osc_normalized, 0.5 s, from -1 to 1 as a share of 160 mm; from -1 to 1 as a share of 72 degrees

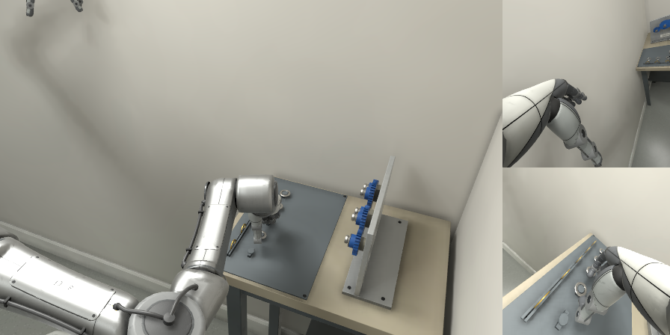R 674 -216 26, 0 0 -100, 69 73 0, 26, tips 15 21 122, 17 80 123, 7 47 80, -11 43 71. L 396 404 451, 0 0 -100, -100 0 0, 104, tips 9 10 133, 25 -112 135, 6 -113 135, -11 -113 131. Base. Camera 280 -862 758, 40 71 -58, 87 -49 0

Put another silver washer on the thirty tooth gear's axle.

[-0.004, 0.005, -0.094, 0.010, 0.003, 0.000, 0.80, 0.016, 0.072, 0.000, 0.008, -0.073, 0.000, 0.000, 0.000, 0.000, 0.000, 0.000, 0.000, 0.000, 0.000, 0.000, 0.000, 0.000, 0.000, -1.00, 0.000, 0.000, 0.000, 0.000, 0.000, 0.000, 0.000, 0.000, 0.000, 0.000, 0.000, 0.000, 0.000, 0.000, 0.000]
